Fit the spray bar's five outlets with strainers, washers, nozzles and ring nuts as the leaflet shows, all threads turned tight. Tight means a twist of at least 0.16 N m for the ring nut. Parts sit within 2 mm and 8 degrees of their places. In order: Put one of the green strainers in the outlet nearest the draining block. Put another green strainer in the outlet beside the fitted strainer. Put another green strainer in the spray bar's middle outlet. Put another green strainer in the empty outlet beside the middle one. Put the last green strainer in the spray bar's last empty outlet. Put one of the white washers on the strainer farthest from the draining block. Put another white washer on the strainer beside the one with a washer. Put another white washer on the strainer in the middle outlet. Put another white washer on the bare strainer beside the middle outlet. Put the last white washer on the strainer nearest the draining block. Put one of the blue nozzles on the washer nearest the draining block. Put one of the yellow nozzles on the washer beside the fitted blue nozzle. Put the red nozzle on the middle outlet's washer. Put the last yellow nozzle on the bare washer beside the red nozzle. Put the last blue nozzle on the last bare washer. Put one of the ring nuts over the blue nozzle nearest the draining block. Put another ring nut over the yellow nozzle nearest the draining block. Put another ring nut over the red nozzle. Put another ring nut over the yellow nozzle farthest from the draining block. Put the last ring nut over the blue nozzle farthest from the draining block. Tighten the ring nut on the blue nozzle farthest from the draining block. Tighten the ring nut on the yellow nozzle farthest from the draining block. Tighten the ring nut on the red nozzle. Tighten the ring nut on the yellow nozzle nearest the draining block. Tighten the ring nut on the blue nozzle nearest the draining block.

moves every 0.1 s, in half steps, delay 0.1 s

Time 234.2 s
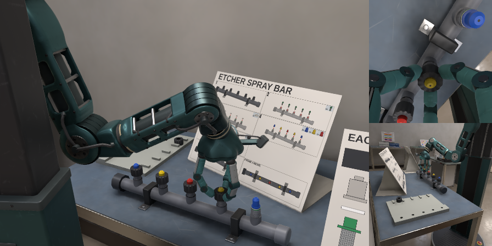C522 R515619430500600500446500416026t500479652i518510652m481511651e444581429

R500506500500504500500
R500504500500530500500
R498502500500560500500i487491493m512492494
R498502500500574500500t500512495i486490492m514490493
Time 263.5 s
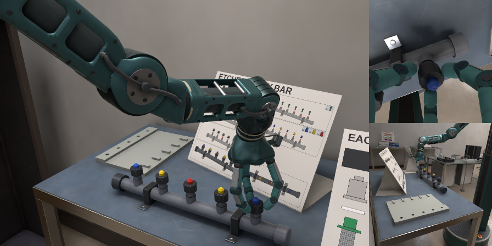C522 R532620419504597476516475404036t500471652i522512652m478513653e479539384

R500500498500382500500i501501501
R498500498500380502500t500501500
R498498498500380502500
R499498496500380502500
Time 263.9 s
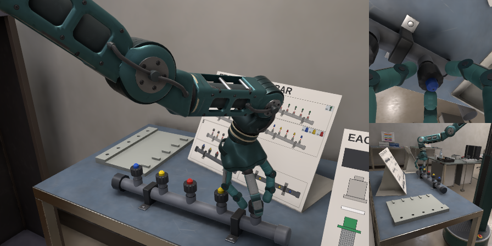C522 R532620418523597490589475462042t500471653i526515653m475515653e482535386

R500498498500382500500
R500500498498382500500
R500500498498380500500
R502498498500380500500
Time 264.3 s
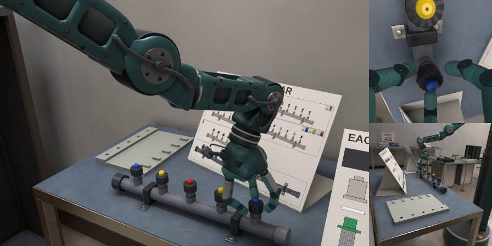C522 R532620418522597511586475545042t500471652i526515653m475515653e484532388

R502500498500382500500
R502500500500382500500
R502500500498380500500
R502500500498380500500
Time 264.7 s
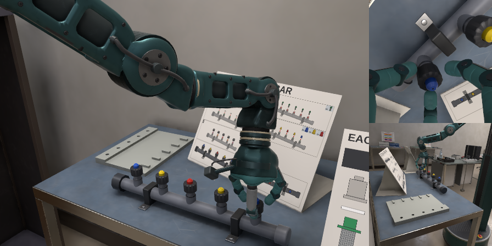C522 R532620418505597525519475595042t500471652i526515653m475515653e482534388

R502500502500382500500
R502500502502382500500
R502502502500380500500
R502500502500382498500
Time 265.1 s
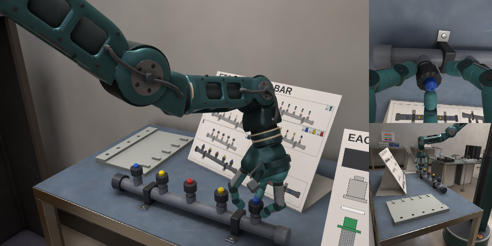C522 R532620419484597519438475574042t500471652i526515653m475515653e479537386

R501500504502382500500
R501500504502382500500
R500500502500384500500
R500502500500416498500
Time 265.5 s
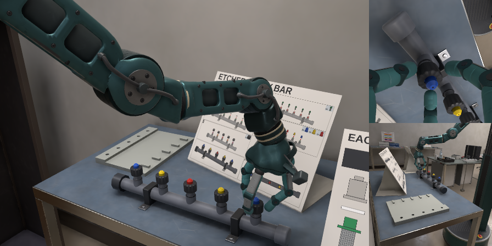C522 R532620419475597500403475499042t500471652i526515653m475515653e477540384

R504500499502462498500
hold
R500500500
Ri499499500m501499500
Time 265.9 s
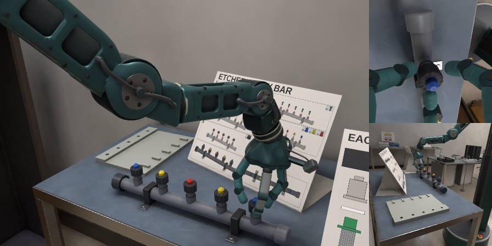C522 R533620419478597491410476463042t500471652i526515653m475515653e476541384

Rt500505500i495497500m505497500
R500500500500504500500
R500500498500532500500t500505500i495497499m505497499
R499500496500576500500t500505500i495497499m505497499
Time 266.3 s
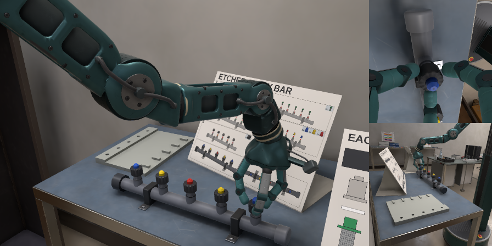C522 R533620419478597492409476466033t500476652i522512653m479512653e476541384

R497500495500606500500t500499500i495497500m505497500
R497500495500616500500i498499500m499500500
R497500497498620500500t500509496i492496496m508495496
R498500498498620500500t500518493i485491491m517490490
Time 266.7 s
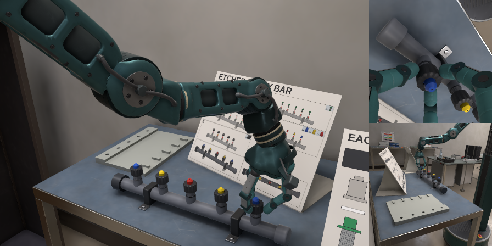C522 R532620418478597510411476539030t500474653i518510653m480512653e476540384

R498500498500620500500t500523490i479488487m525485485
R498498498500620500500
R498498500500620500500i481489488m524485485
R498498500500620500500m524485485
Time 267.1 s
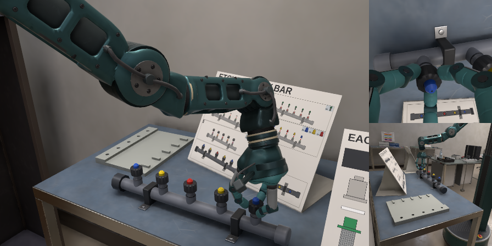C522 R532620418494597524475476594026t500477652i516509651m481511652e479537387

R498498500500620500500t500520491m524485485
R498498500500620502500m524485485
R498498500502620502500m524484485
R498498500502620502500i481489489m524484485
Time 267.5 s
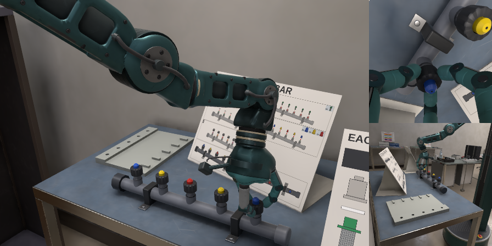C522 R532620419515597519557476578026t500477652i516509651m481511652e483533389

R498498500502620500500m524484485
R498498500502620500500m524484485
R498498500502620500500m524484485
R498498500502620500500m524484485
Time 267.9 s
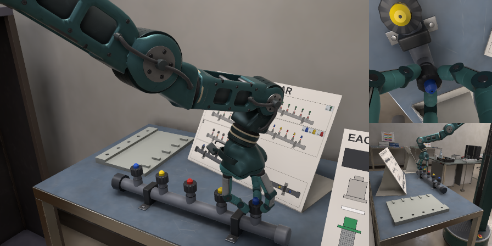C522 R532620419525597500597475505026t500477652i516509651m481511652e484532388

R498498500502620500500m524484485
R498498500502622500500m524483484
R498498500502622500500m524483484
R498498500502622498500m524483484
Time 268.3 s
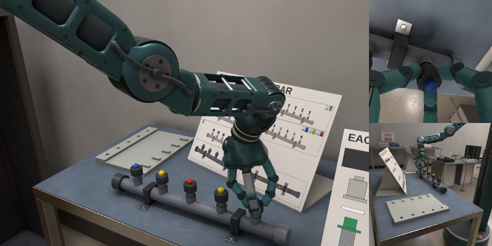C522 R533620419516597481565475428026t500477652i517510652m481511652e482535386

R498498500502620498500i480489488m524483484
R498498500502620498500i480489488m523483484
R498498500502620498500i481490488m523483484
R498498500500616498500t499520490i481490488m523483484
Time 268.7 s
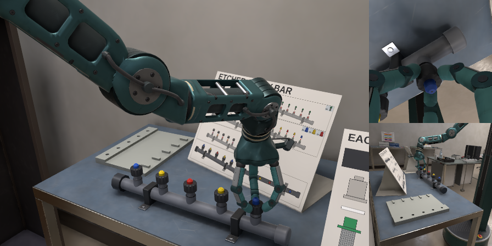C522 R533620418496597476485475404026t500477652i516509651m481511652e479539383

R498498502500592498500t499520490m523482484
R499498504500550498500t499520490i481490489m523482484
R497498505t499520491i481490489m523482484
Rt499520491i481490489m523482484
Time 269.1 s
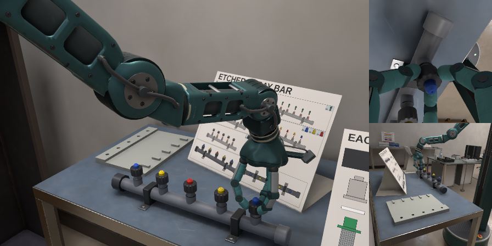C522 R533621418484597481438475426026t500477652i516509651m481511652e477540383

Rt499520491i481490489m523482484
Rt500511496i489494495m513489493
R497498505502498500500t500501500i499499500m501499500
R497498505502474500500t500499500i501500500m499500500
R495498505500432500500t500499499i501500499m499501499
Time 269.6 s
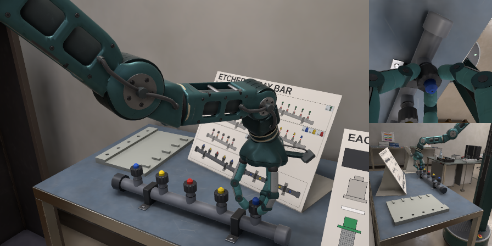C522 R533620418485597481438476425028t500476653i517510652m481511653e477541383

R495500505500398500500t500499499i501500499m498501499
R497500505500384500500t500498499i501500499m497502500
R498498502500380500500t500496500i504502499m495503500
R498498500500380502500t500498500i505503499
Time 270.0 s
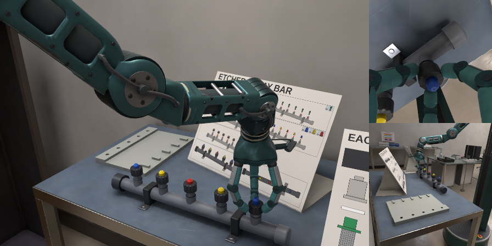C522 R532620419499597475496475403034t500474652i521512652m479512652e478540383

R498500498500382502500i505503500m498501500
R500500498502382502500i502501501
R497500497500380502500
R499498496500380500500
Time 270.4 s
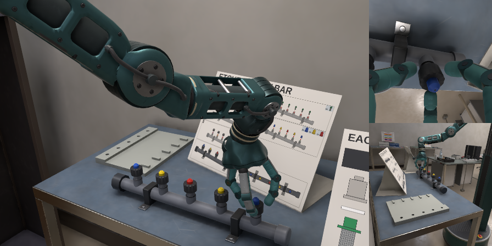C522 R532621419519597484573475436041t500471652i526515652m475514652e481536385

R499498496500380500500
R500498498500382500500
R500500498498382500500
R500500498498380500500
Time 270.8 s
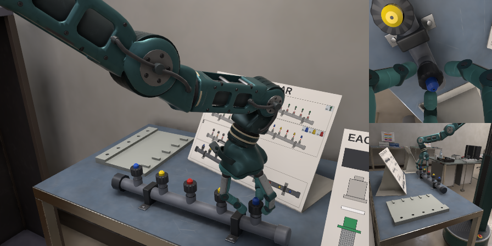C522 R532620418525597505595475517041t500471652i525515652m475514652e483533387

R500498498498380502500
R500500498498382502500
R502500500500380500500
R502500500500380500500
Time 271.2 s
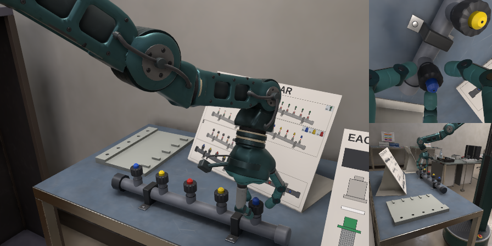C522 R532620418512597521547476585041t500471652i525515652m475514652e484532389

R502500500500382500500
R504500501500382500500
R502500502500382498500
R503500503502382498500
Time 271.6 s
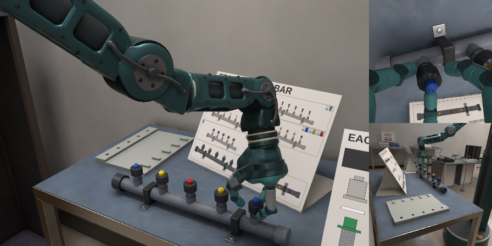C522 R532620418490597523464475590041t500471652i525515652m475514652e480536387

R502502502500382500500
R502500502500380500500
R501500504500382500500
R500500502502384500500
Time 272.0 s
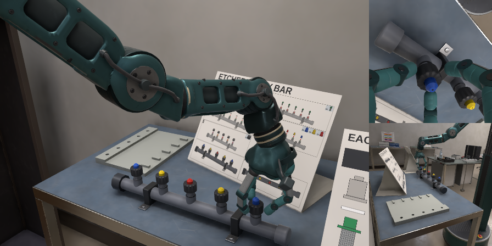C522 R532620419476597507407475528041t500471652i525515652m475514652e477539385

R500500502502398500500
R502500500502442498500
R502500500
R500502498500498500500
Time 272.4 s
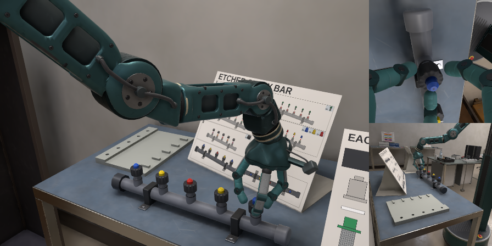C522 R533620419478597491410476463041t500471652i525515652m475514652e476541384

hold
hold
R500500500500502500500t500503500i497498500m502499500
R500500500500512500500t500504500i496498500m503498500
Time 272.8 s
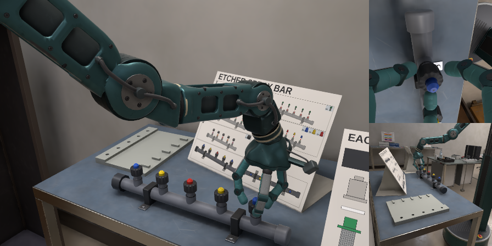C522 R533620419478597491410476463041t500472652i525515652m475514652e476541383

R498500498500550502500t500504500i496498500m503498500
R497498497500590502500t500504500i496498500m503498500
R499500496498612500500t500499500i496498500m503498500
R499500496498618498500t500499500i496498500m503498500
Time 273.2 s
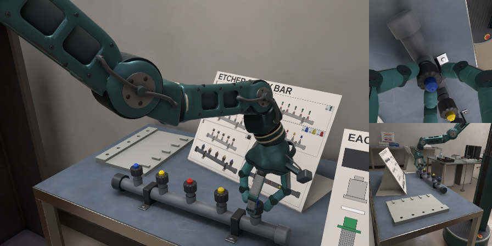C522 R532620419475597502403475506032t500475653i520512652m479512652e476540384

R497500497500620498500i496498500m504498500
R498500498500620500500i496497500m499500500
R498500498500620500500t500501500i499499500m501499500
R498498498498620500500t500508497i491495495m510494495
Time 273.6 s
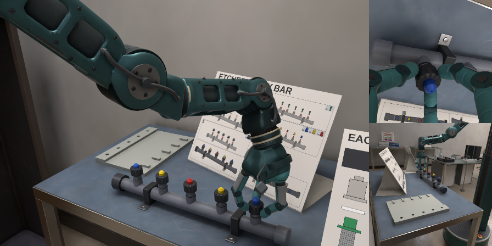C522 R532620418486597520444475579030t500474653i517510653m479512653e478538386

R498500500498620500500t500515494i483490489m519489490
R498498500500620500500t500519492i477487485m526485485
R498498500500620500500t500517492
R498498500502620502500
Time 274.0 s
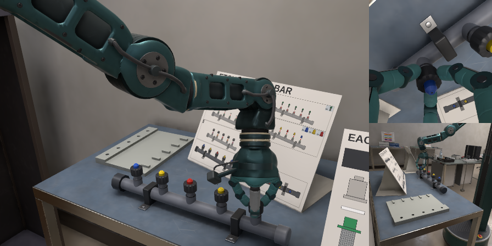C522 R532621419508597523526476593026t500478651i515509651m480512652e481534388

R500498500502620502500
R500498500502620502500
R500498500500620502500
R500498500502620500500
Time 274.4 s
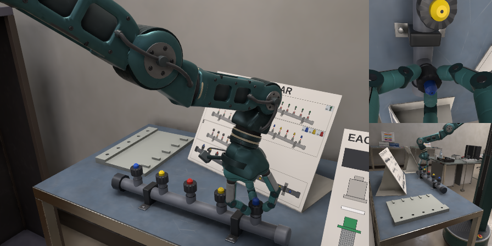C522 R532621419523597509589475538025t500478651i515509651m480511652e484531389

R500498498502620500500
R498498498502620500500
R498498500502622500500
R498498500502620500500
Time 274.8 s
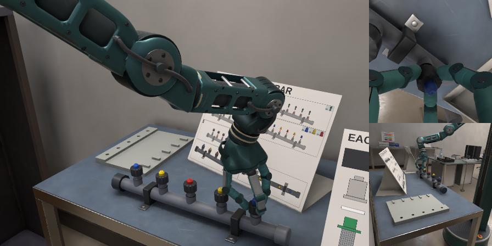C522 R533621419522597488586475455026t500478651i516509652m480511652e484533387

R498498500502620500500
R498498498502620500500
R498498498502622498500
R498498500502622498500
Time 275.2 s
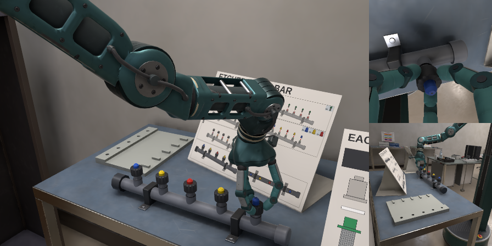C522 R533621419504597475519475405026t500477651i516509652m481511652e481537384

R496498501502618498500i478489487m525487485
R496498501502612498500i478489487m525487485
R497498503502576498500i478489487m525487485
R497498505502532498500i478489487m525487485
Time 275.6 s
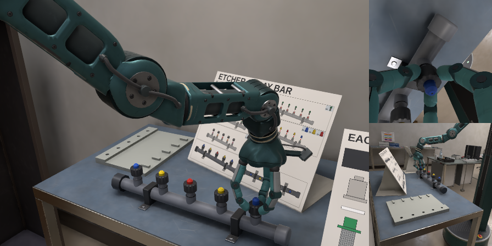C522 R533621418485597480443475422026t500477651i515509652m481511652e478540383

Ri478489487m525487485
Ri478489487m526487485
Rt500514494i481490489m522489488
R495498505500498500500t500506498i492496496m510495496
R495496505500494500500t500499500i501500500m499500500
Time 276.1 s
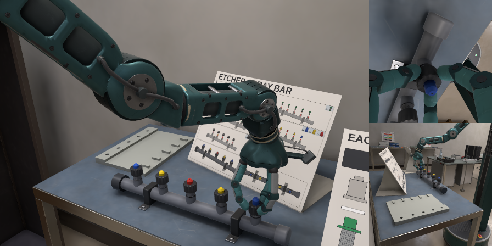C522 R533621418485597481438476426026t500477651i516509652m480511652e477541383

R495496505500458500500t500499500
R493498506500414500500t500499500i501500500m498501500
R495498505500390500500t500499499i500500499m498501500
R497498505502382502500t500497499i501501499m496502500
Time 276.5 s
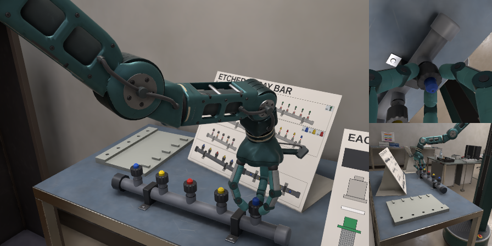C522 R532621418491597477464475410031t500474652i519511653m480512653e477540383

R498500502502382502500
R498500500500380502500t500499500
R498500500500380500500t500502500i499499499
R498500498500382500500
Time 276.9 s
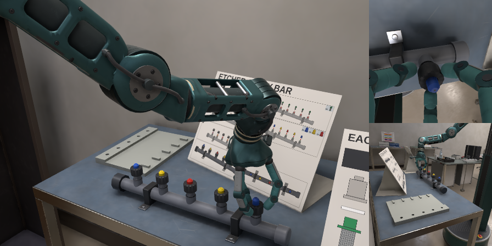C522 R532621419512597478547475415037t500472651i521512652m476514653e480537384

R497498497500382502500
R497498497500380502500
R499498496500382502500
R499500496498382500500
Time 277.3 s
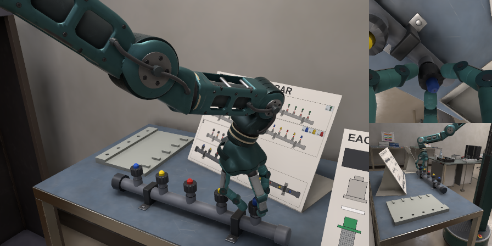C522 R532621418524597493593475472035t500474651i521512652m476514653e483534386

R500498498500380500500
R500500498500380500500
R502500498498380500500
R502500498498382500500t500499501i504502501m499500500
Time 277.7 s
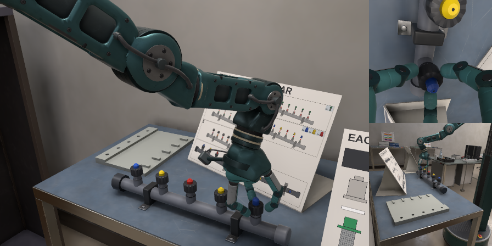C522 R532621418520597514580475555035t500474651i520512652m476514653e484532388

R502498500500380500500
R502500500500380500500t500499501
R502500502500382500500t500499501i502501500
R502500502500382500500t500499500
